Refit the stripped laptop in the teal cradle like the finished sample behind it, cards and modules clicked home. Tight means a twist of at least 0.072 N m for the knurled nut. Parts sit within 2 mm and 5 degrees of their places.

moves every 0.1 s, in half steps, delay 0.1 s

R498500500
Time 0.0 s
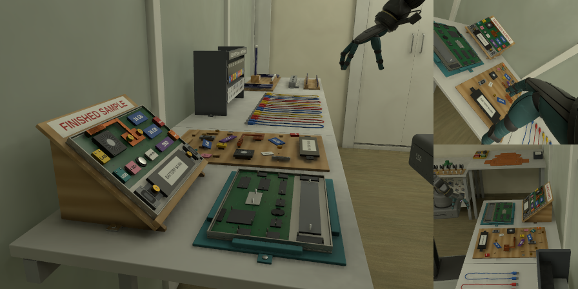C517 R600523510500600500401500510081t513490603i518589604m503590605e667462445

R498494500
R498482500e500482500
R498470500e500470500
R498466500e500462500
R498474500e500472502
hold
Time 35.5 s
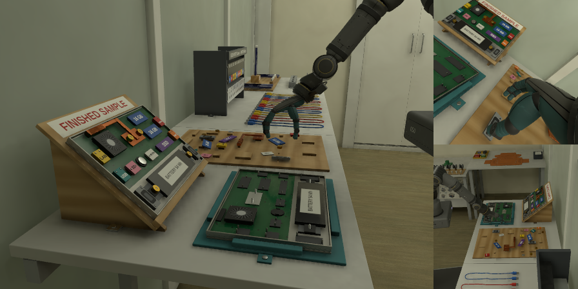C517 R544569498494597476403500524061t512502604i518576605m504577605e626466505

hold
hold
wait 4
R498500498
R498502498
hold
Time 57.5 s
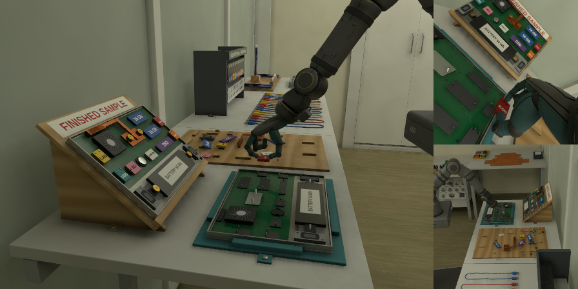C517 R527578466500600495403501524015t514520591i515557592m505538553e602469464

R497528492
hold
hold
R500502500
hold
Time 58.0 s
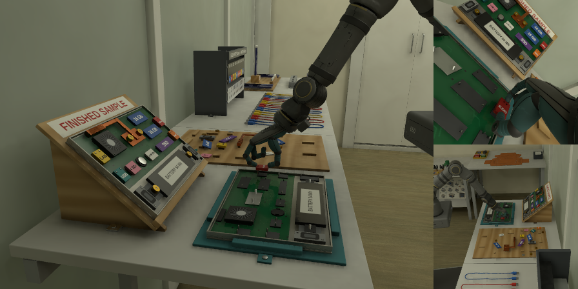C517 R526581465499600495403501524015t514520591i515557592m505538553e600472465

hold
hold
R500500502
R502500504
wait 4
R500502500500502500500
R498504500502504500500
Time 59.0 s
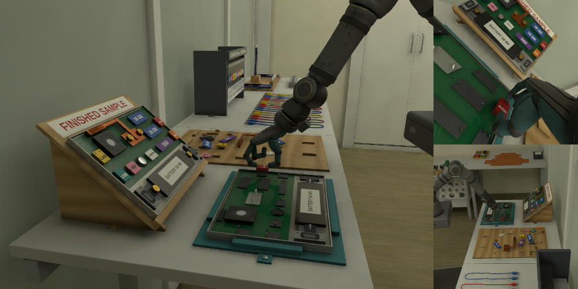C517 R527581465499600495403501524015t514520591i515557592m505538553e600472466

R498508500504506500500
R498510502
R500512500
R500512502
R500512500
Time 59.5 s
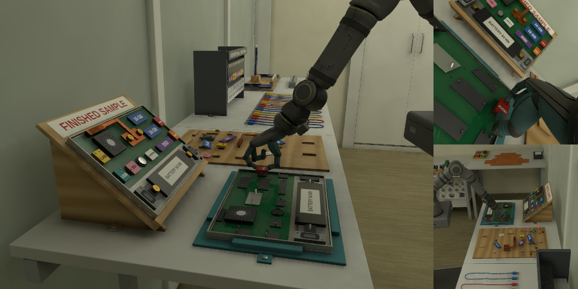C517 R527583465499600496404500526015t514520591i515557592m505538553e599473463

R500514500
R500512502
hold
R500500502
hold
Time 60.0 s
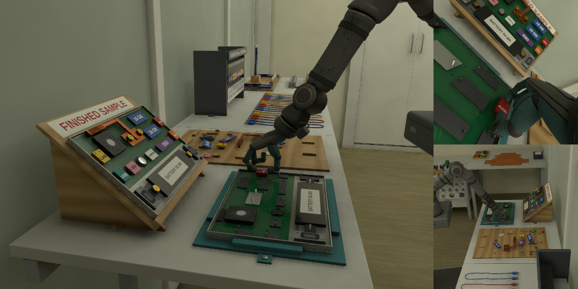C517 R527584465499600496404500526015t514520591i515557592m505538553e598474464

hold
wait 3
R500504502t502512495i502488494
R500510502t502518492i503482490
R500516502t502520491i503481489
R502520500t502521490i503480489
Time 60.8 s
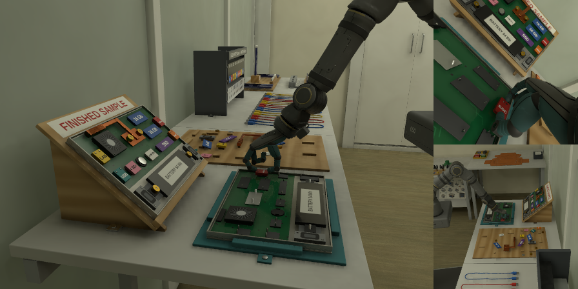C517 R527585465499600496404500526015t515520591i517557592m505538553e598474464

R502526498m500500499
R502530498t502521491
hold
hold
hold
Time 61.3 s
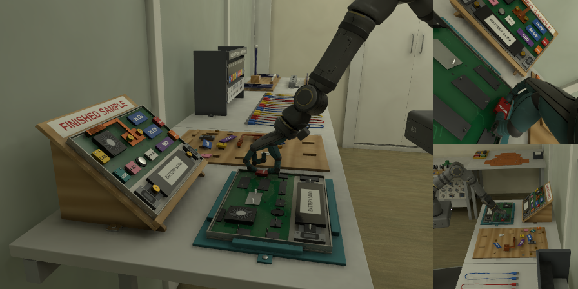C517 R527585465498600496403499526016t515520590i514558591m505538553e598475465

hold
R500518502t501511497i502489496
R500510500t500500501i500499500
R498502500t500499500i500501500
R498494500t500498500i500502501
Rt499497500i499503501
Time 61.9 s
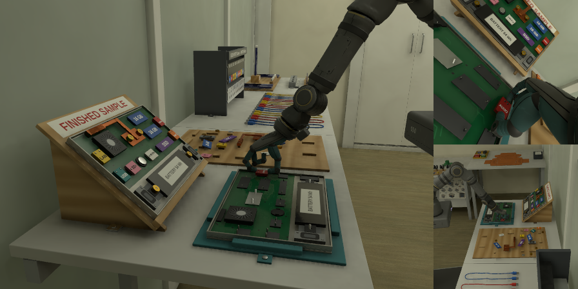C517 R527586465499600496404500526016t515519590i514558590m505538553e598475464

R500490502t499496500
R500494502t499494500i499507500m500499504
R500494502m500500505
R500490500m500500505
R500480502m500500505
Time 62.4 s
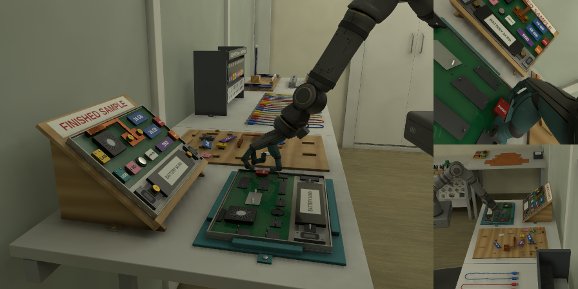C517 R527584465499600496404500526026t514512590i513566591m505537556e599474463

R501466508t499500500m500500504
R502454520m500499504
R503448546
R504452576500498500500m500500501
R509464616
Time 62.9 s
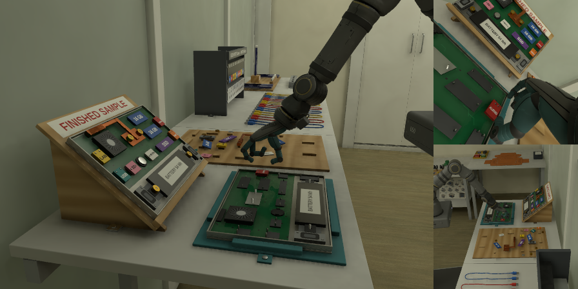C517 R527577469499600496404500526027t513512590i513566591m505536562e602469464

R510476648502496498500
R513484674502496498500
R513488688502496498500
R514490698502496500500
R514490700502496500500
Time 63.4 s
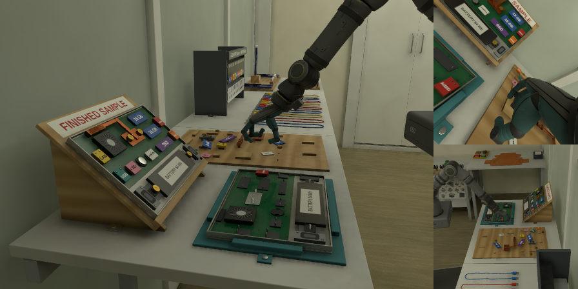C517 R529573498501600497403501524027t513512590i513566591m505537562e607469486

R516490699504496500500
R515490693e524544586
R515492673502496500500e516548571
R514494647502496500500e510546555
R510496610e507538542
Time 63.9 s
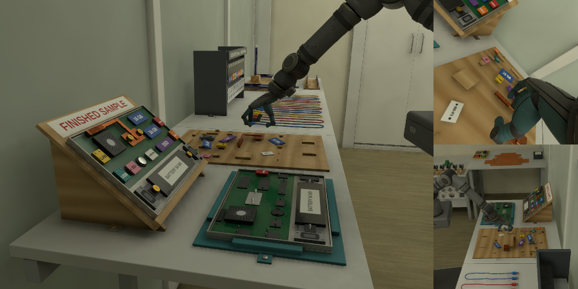C517 R532571534501600499402502521027t513512590i513566591m505537562e611477502

R506496576e505528528
R503498544
hold
hold
hold
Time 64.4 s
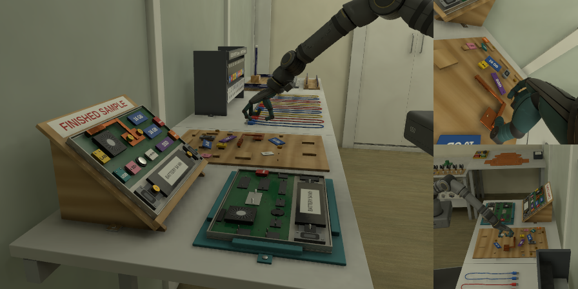C517 R533571546501600499402501520027t513512590i513566591m505537562e612481506

R500498500
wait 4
R498500498
hold
hold
hold
R500506500
R500514500
R500530500
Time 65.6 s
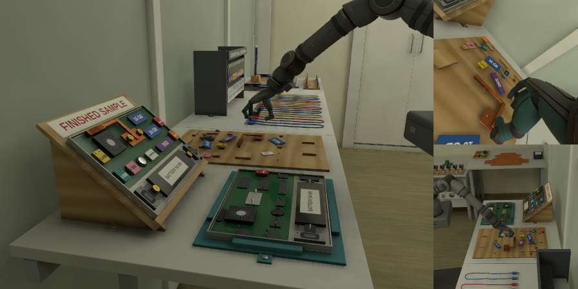C517 R533571546501600499402501520027t513512590i513566591m505537562e612481506

R500544500502500502500
R500554500
R500558498500498502500
R500556500500498502500
R500550500
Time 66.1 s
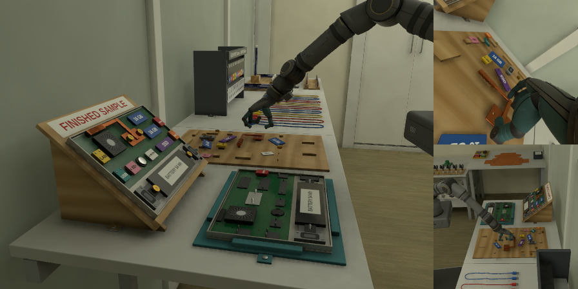C517 R533580546501600500402500520027t513512590i513566591m505537562e611487509

R498540500
R500530500
hold
R500508500
hold
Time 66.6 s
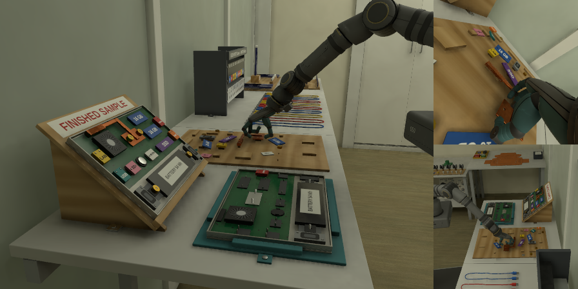C517 R533587546500600500402500519027t513512590i513566591m505537562e611491511

hold
hold
Rt500502500i500498500
Rt501504500i501495500
hold
Rt501503500i501495500
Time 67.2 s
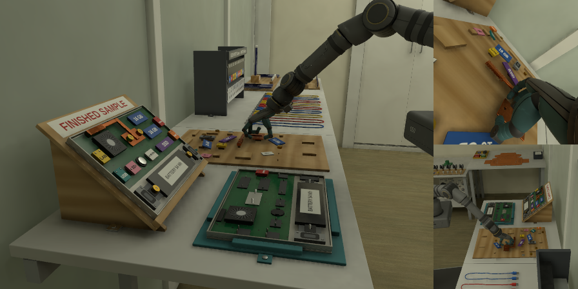C517 R533587546500600500402500519022t514515590i514563591m505537562e611491511

Rt500502500i500495500
Rt500502500i500495500
Rt499500500i500498500
Rt500502499i501498499m500500499
Rt501505499i501495499m500500498
Rm500500498
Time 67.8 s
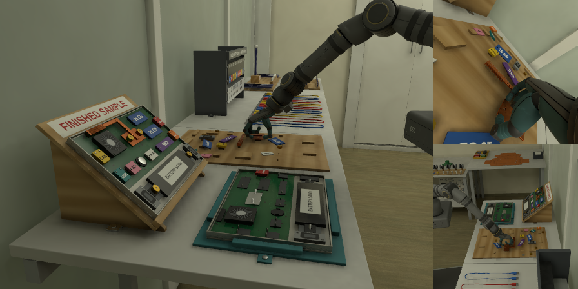C517 R533587546500600500402500519020t514516590i514560591m505537562e611491511

Rt500504499m500500498
Rt500504499i501494498
Rt500505499m500500498
hold
Rt500506498i501492497
hold
R500494500t500507498i501491497m500500499
R500484498
R500466498500500498500t500509497i501490496m500500498
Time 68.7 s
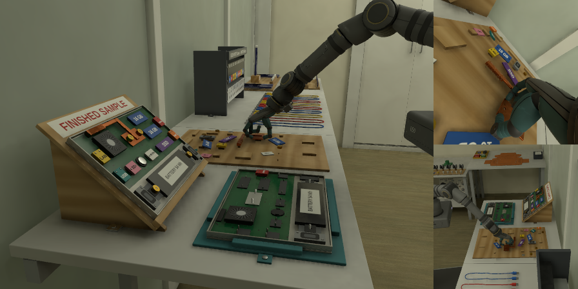C517 R533587546500600500402500519019t514516591i514560592m505537558e611491511

R497450492
R495440476500500496500t500510497i502489496
R493440454500500496500
R489452421497500494500t500511496i502488495m500500499
R486468391
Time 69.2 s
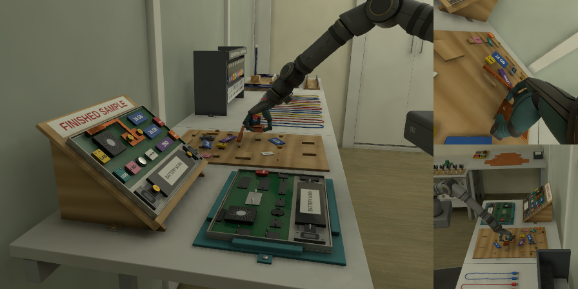C517 R532577542502600500402502519019t514516591i514560592m505537556e610482505

R483482359497502494500t500513496i502486494
R480490335497502494500
R478494321t501514495i503485493m500501499
R477496313496502496500
R477498313t501515494m500500498
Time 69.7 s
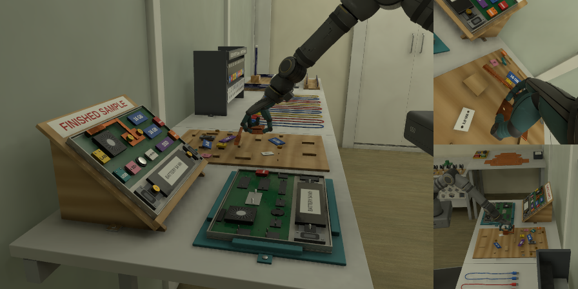C517 R528574514505600498402505520020t514516591i515560592m505537555e605473489

R477498311t501516494i502484492m500500499
R477498311496500500500
R477498311
R477496311496502502500
R477498311498502504500
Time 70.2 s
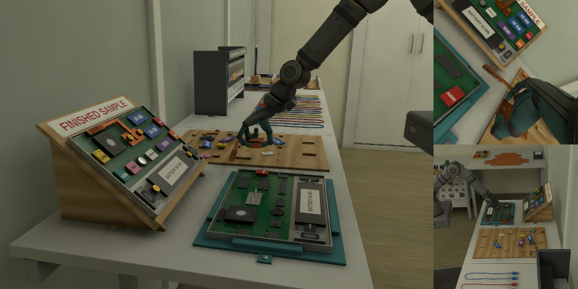C517 R523574479505600496402506521020t514516591i515560592m505538553e601470464

R477496309499502506500
R477496311499500506500
R478496319499500506500
R481496331499500508500
R484500357
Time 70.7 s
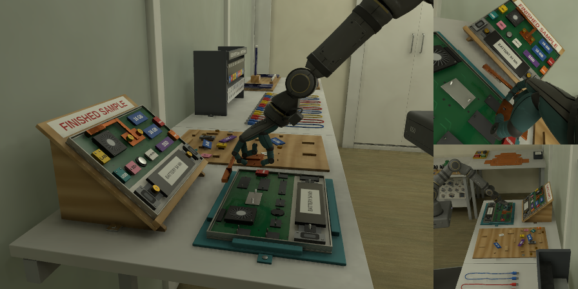C517 R519574444503600495403504522020t514516591i515560592m505538553e605478435

R488506387499500508500
R492520424
R495532454499500506500
R498536478
R501532492
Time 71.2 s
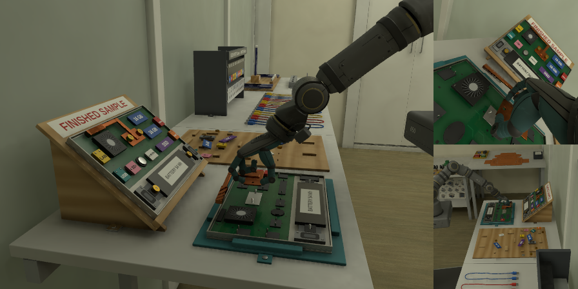C517 R516577425498600494403500522020t514516591i515560592m505538553e608486424

R500522498500500502500
hold
hold
R500500502
hold
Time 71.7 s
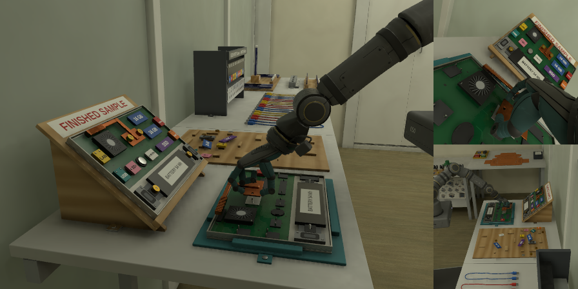C517 R516581424497600494403499522020t514516591i515560592m505538553e607488423

hold
hold
hold
R500498504
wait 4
R502502502496500500500
R502506500488502501500
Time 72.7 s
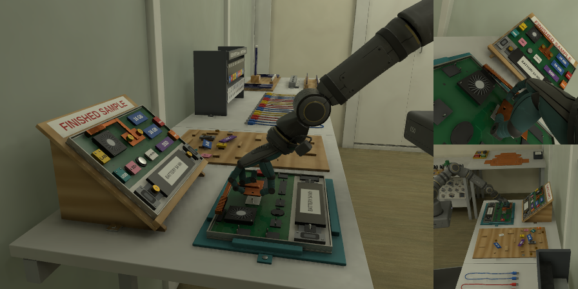C517 R516581425497600494403499522020t514516591i515560592m505538553e607488424

R502508500482504502500
hold
R500504502490502501500
R500504500
R500508500
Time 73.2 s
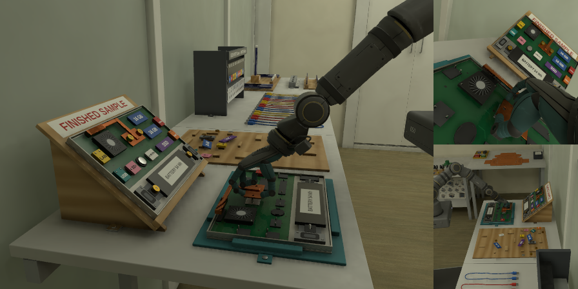C517 R517582424496599486403500524020t514516591i515560592m505538553e604485429

R500510502
R500512502
R500512502
R500512502
R500512502
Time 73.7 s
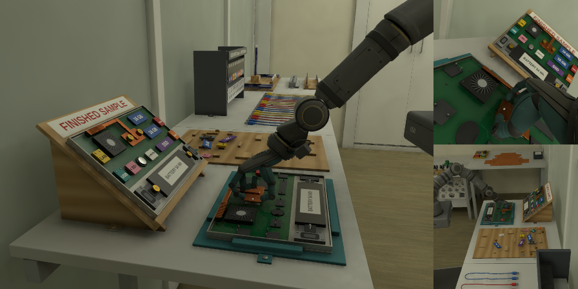C517 R517584424496599486403499524020t514517591i515560592m505538553e603486429

R500514502
hold
hold
R500498502
hold
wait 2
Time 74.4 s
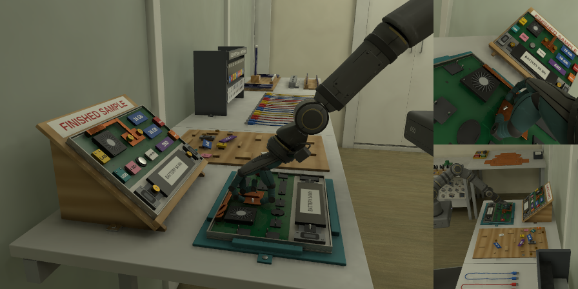C517 R517586424496599486403500524020t514517591i515560592m505538553e603487429

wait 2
Rt501511497i501489496m500500499
Rt500503499i500497499m500500499
Rt500499500i500501500m500500501
Rt500498500i500502500m500500501
Rt500497500i500503500
Ri500504500m500499503
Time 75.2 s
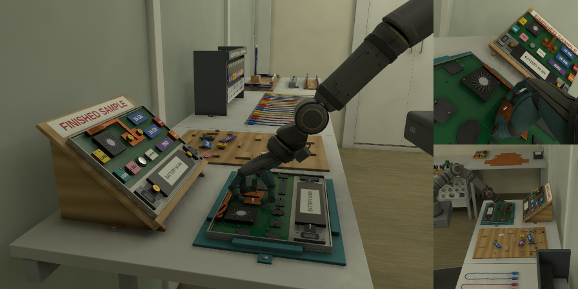C517 R517586424496599486403500524021t514515591i514561592m505538554e603487429

Rt500499499m500500505
Ri499502499m500500505
Rm500500505
hold
R500498500m500500503
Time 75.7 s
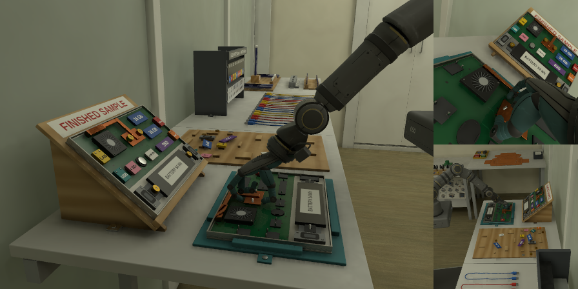C517 R517586424496599486403500524024t514514590i513565591m505537560e603487429

R500490500
R500478502m500500501
R503462510
R508452521
R515448545502498500500
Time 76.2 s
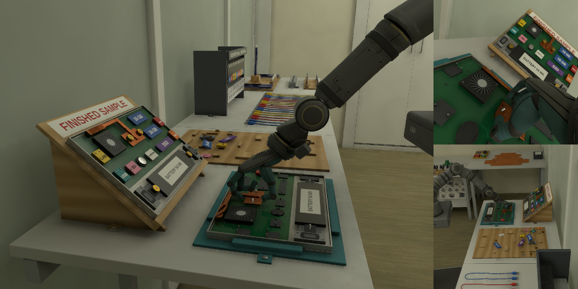C517 R517582425496599486403499524024t514514590i513565591m505537562e604484430

R522454574
R532466611504498498500
R540478641506498497500
R548486662508496497500
R551488675508496497500
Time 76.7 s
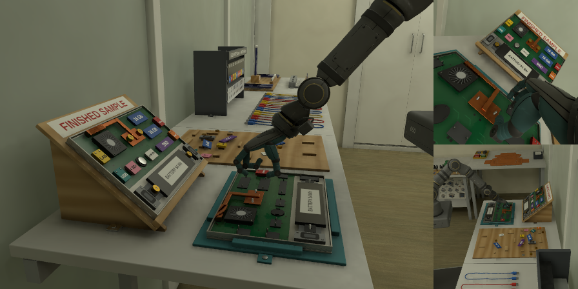C517 R522576442497599488403500523024t514514590i513565591m505537562e603471447

R554490681508496499500
R554490683506496499500
R555490685506496499500
R555490687506496497500
R557490689508496497500
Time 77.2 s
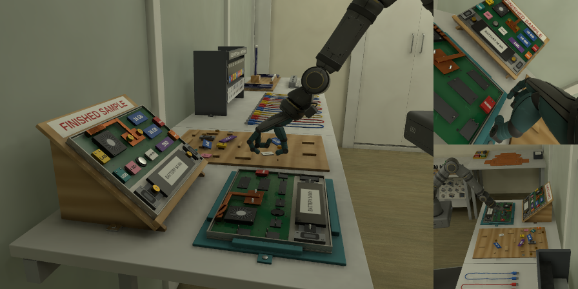C517 R532574476498600493402499520024t514514590i513565591m505537562e608465477

R557492689508496497500
R555492685
R552492677506498499500
R547494658506498499500
R541494632506498499500
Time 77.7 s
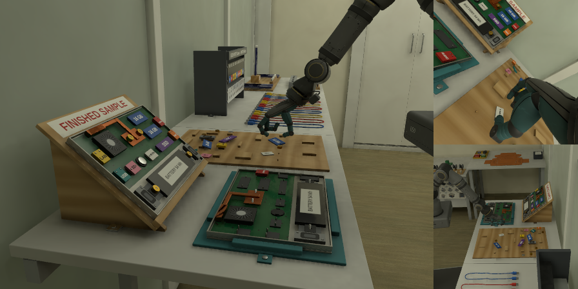C517 R543573510500600498402500518024t514514590i513565591m505537562e621467501

R531496597
R519496566
R510498537502500500500
hold
hold
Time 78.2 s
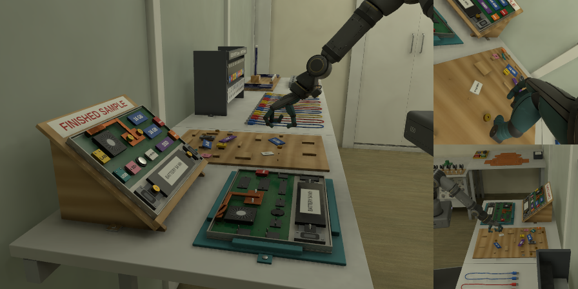C517 R548572526500600500401500517024t514514590i513565591m505537562e627470509

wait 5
R500500498
hold
hold
hold
R498508500t500504500i500496500
R498516500t500505500i500495500
R500532500500502500500t500504500
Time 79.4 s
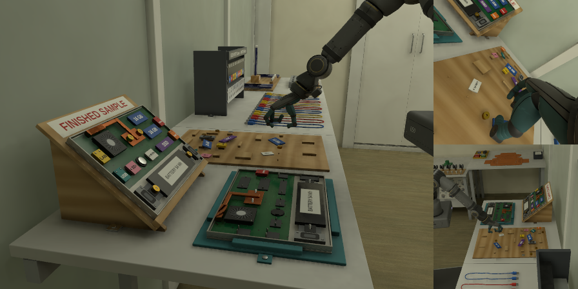C517 R548572526500600500401500517022t514516590i514563591m505537562e627470509

R500544500i500495500
R500554500t500501500i500496500
R498558500500502500500t500502500
R500556500t500503500i500499500
R500550500500502500500t500502499i500496499m500500499
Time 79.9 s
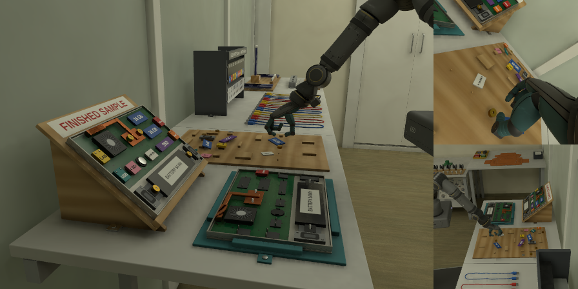C517 R548581526500600500402500518015t514520590i514557591m505537562e623476511

R500540502t500501500i500500501m500499500
R500530500t501503499i501497499
R500520500t501501500i500502500m500500501
R500510500
Rt500499501
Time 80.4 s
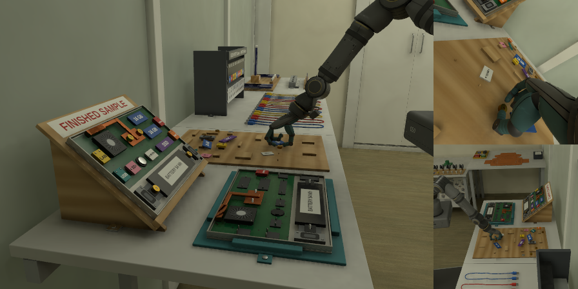C517 R548588527500600500402500519011t514523590i515556591m505536563e621480513

hold
hold
Rt500503500i500498500
Rt500505500i500496501
Ri500496501
Ri500495500
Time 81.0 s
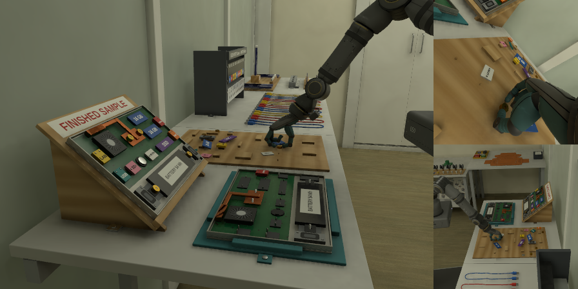C517 R548588527500600500402500519007t515526591i515554592m505537563e621480513

Rt500497500i501494500
Ri501494500
Rt500499499i500499499
Rt500503499i500498498m500500498
Rt500505498i500498497m500500497
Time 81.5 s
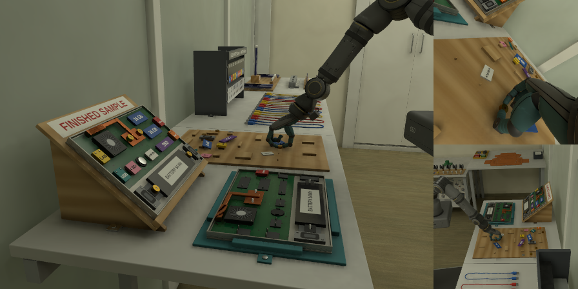C517 R548588527500600500402500519006t514524590i515550592m505537562e621480513

Ri501496498
Rm500500497
Rm500500497
hold
Rm500500497
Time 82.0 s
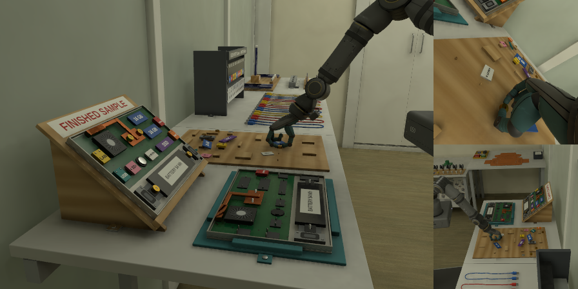C517 R548588527500600500402500519005t514526590i515550592m506537557e621480513

hold
R500498500
R500492500m500500498
R500482498500500498500
R497466494499500494500
R496454486499500492500
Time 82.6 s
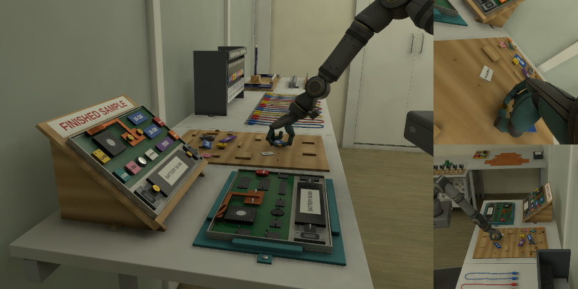C517 R548586526501600500402501519005t514526590i515550592m506537554e621478512

R496448464501498488500
R495450436500496486500
R491462398502494484500
R489474366502494482500
R489486340502492482500
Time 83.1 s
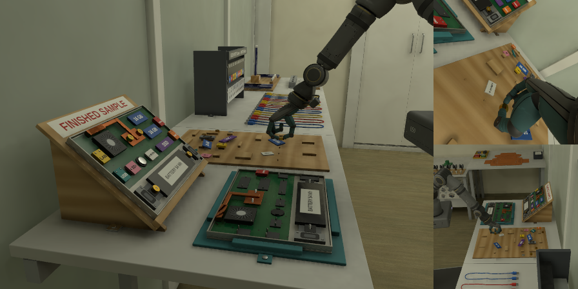C517 R547578513510600501402509516005t514526590i515550592m506537554e616468498

R489490324502492482500
R488492314500492484500
R487492308500492486500
R489494306501490490500
R489494304501490494500
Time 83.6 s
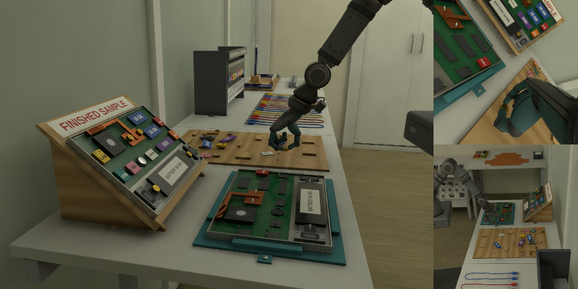C517 R545577479520598502403520511005t514526590i515550592m506537554e608463470

R491494304502490496500
R490494302500490500500
R491494304500490504500
R493494304499488508500
R493494304499488510500
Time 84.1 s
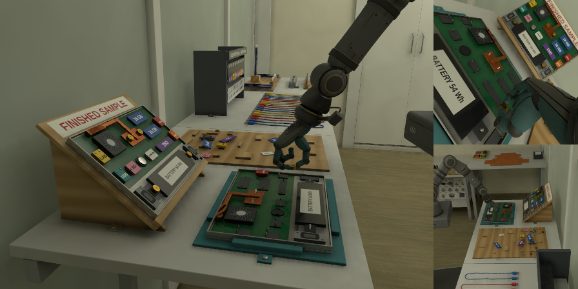C517 R542576443520598504402520505005t514526590i515550592m506537554e610466444

R493494306500490514500
R494494314500490516500
R495496326500490518500
R496500354500492516500
R497506384500494516500
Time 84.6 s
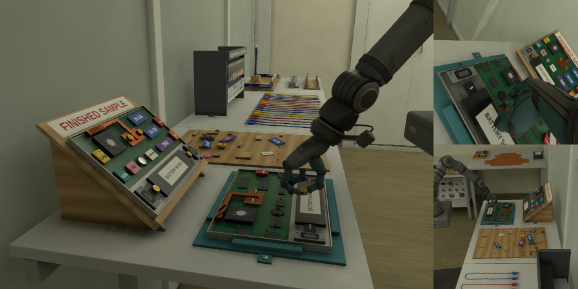C517 R540575408510599505401510499005t514526590i515550592m506537554e618474423

R499518422500496514500
R501530452500496514500
R502536478
R501532490499498508500
R500522498
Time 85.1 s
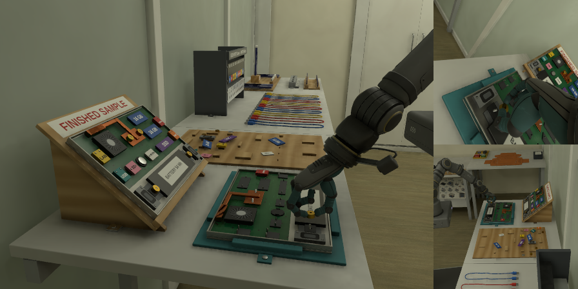C517 R540580397503600505400503497005t514526590i515550592m506537554e622481414

hold
hold
hold
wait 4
R500498504
hold
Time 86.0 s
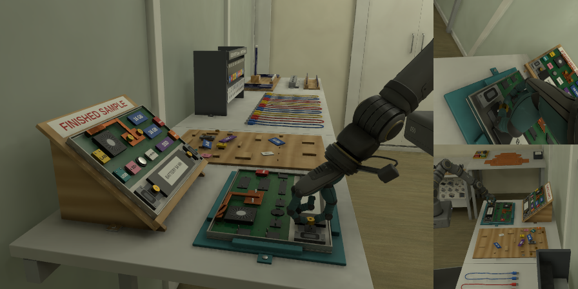C517 R540582397501600505400501497005t514526590i515550592m506537554e622483413

hold
hold
Rt501503499m500501499
hold
hold
R498500502502502500500
